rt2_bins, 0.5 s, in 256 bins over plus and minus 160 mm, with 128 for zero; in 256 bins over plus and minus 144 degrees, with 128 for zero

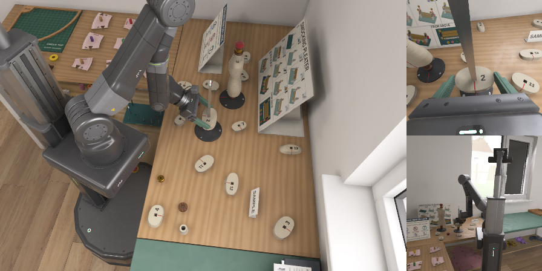R 313 323 99, 69 27 -67, 36 -93 0, 90. Base. Camera 634 -337 1096, -25 48 -84, 88 47 1

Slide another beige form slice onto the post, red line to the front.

0 128 128 126 128 128 128 14 128 128 128
